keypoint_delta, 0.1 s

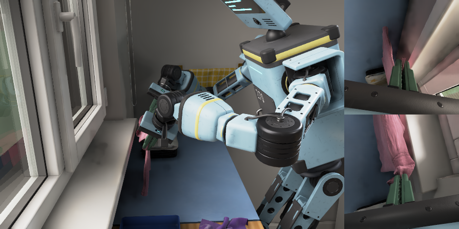R -102 404 1315, -44 75 -49, -86 -52 -2, 3. L -90 402 957, -42 79 46, -89 -46 -2, 3. Base. Camera 1416, -1 30 95, 100 3 0

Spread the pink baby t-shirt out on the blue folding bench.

R519524496495503508503508508 L519525503503504495495500495
